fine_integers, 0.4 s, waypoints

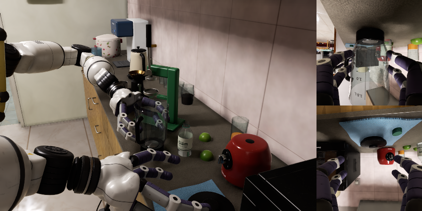R 862 -103 143, 83 41 -39, -44 90 0, 174, tips 30 -100 235, 29 100 235, -29 100 234, -29 -100 234. L 700 284 111, 73 -59 -35, 63 78 0, 115, tips 30 72 235, 29 -69 234, -29 -70 234, -29 75 234. Camera 890 -661 627, -15 91 -40, 99 17 1
86194,-10258,14307,-4469,19317,2983,17422,2955,-10022,23468,2948,9960,23493,-2948,10009,23444,-2948,-9967,23449,69973,28387,11090,6512,18400,-4539,11545,2994,7192,23454,2948,-6912,23433,-2948,-7028,23434,-2948,7495,23422

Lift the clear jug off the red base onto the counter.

86165,-10301,14389,-4507,19327,3030,17351,2955,-9986,23464,2948,10037,23484,-2948,9987,23433,-2948,-10007,23441,69850,28288,9895,6510,18491,-4524,10061,2980,4749,23245,2948,-2936,22849,-2948,-2970,22851,-2948,3179,22932
